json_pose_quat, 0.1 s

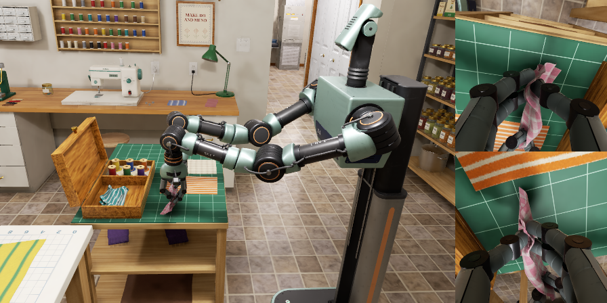R 660 -53 935, 3 17 -99, -98 22 1, 0, tips 0 -10 146, 12 2 148, -12 3 148. L 659 50 932, 2 -10 -99, 99 10 1, 0, tips 0 7 146, 12 -4 148, -12 -4 146. Base. Camera 570 1143 1582, -8 -92 -40, -100 7 3
{"right": {"position": [0.660, -0.053, 0.935], "rotation": [0.064, -0.623, 0.777, 0.057], "gripper": 0.000, "thumb": [0.000, -0.010, 0.146], "index": [0.012, 0.002, 0.148], "middle": [-0.012, 0.003, 0.148]}, "left": {"position": [0.659, 0.050, 0.932], "rotation": [0.040, 0.668, 0.742, -0.032], "gripper": 0.000, "thumb": [0.000, 0.007, 0.146], "index": [0.012, -0.004, 0.148], "middle": [-0.012, -0.004, 0.146]}, "base": [0.000, 0.000, 0.000]}

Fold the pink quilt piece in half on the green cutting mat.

{"right": {"position": [0.667, -0.054, 0.945], "rotation": [0.075, -0.630, 0.772, 0.043], "thumb": [0.000, 0.006, 0.139], "index": [0.012, -0.010, 0.141], "middle": [-0.012, -0.009, 0.142]}, "left": {"position": [0.666, 0.051, 0.941], "rotation": [0.049, 0.669, 0.742, -0.017], "thumb": [0.000, -0.008, 0.139], "index": [0.012, 0.010, 0.141], "middle": [-0.012, 0.006, 0.142]}}
